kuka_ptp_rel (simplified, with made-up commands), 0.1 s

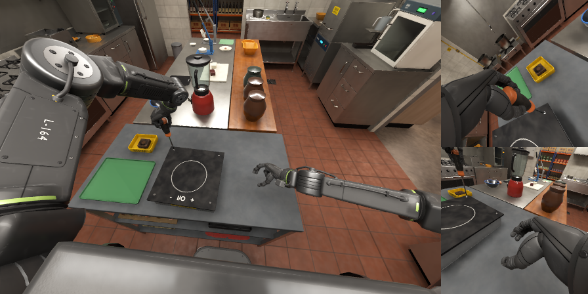R joints 63 63 -101 123 23 -27 91, 417 -118 172, -10 51 -85, 98 21 1, 44, tips 13 11 105, 20 68 105, 6 68 105, -8 34 55, -18 33 50. L joints 110 22 -145 72 98 -79 137, 589 307 263, 0 0 -100, 9 -100 0, 25, tips 13 -19 104, 20 -57 106, 6 -58 105, -9 -36 47, -18 -35 43. Torso joints 919. Base. Head 6 51. Camera 130 7 722, 62 6 -78, 10 -99 0

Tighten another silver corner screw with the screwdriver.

L: PTP_REL {A1 -0.28, A2 -0.02, A3 -0.02, A4 -0.22, A5 -0.08, A6 0.16, A7 -0.02}
L: GRIP(10.2)
